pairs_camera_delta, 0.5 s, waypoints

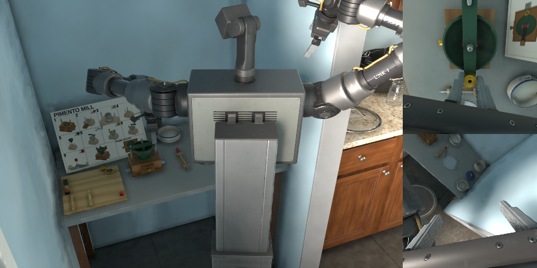R 370 -317 1347, -15 41 90, 26 -86 43, 110. L -224 26 1890, 3 83 55, -10 -55 83, 22. Base. Camera 1201, -3 -83 -55

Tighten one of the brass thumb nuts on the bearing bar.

R: position x=+0 y=+0 z=+0 | L: position x=+0 y=+0 z=+0 rotation rx=+1.8 ry=+50.9 rz=+33.5 grip=-22 | base forward=+0 left=+0 turn_left=+0.0
